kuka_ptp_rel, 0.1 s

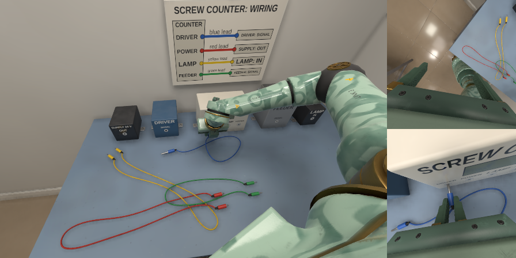R joints 90 60 -111 109 -152 74 -111, 502 -341 53, 38 -17 -91, -42 -91 0, 13. L joints 143 64 -109 111 164 -131 95, 396 325 384, 0 0 -100, 0 -100 0, 110. Torso joints 322. Base. Head -31 46. Camera 141 -42 559, 59 -36 -72, -52 -85 0

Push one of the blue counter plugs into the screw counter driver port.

R: PTP_REL {A1 0.06, A2 -0.19, A3 0.21, A4 -1.18, A5 0.86, A6 -0.60, A7 -0.82}
R: GRIP(0.5)
